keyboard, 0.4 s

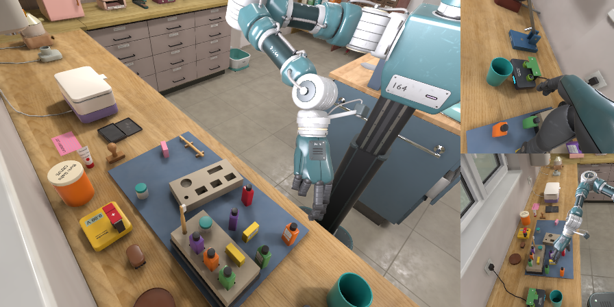R 207 451 344, 1 100 -1, 2 -1 -100, 96, tips 15 -12 123, 24 105 124, 6 106 125, -10 40 66, -22 39 60. Camera 696, 4 70 71, 100 -6 0

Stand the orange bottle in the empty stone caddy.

> f5 w1 x4 thumb 0 6 1 index 1 -10 1 middle 0 -7 0
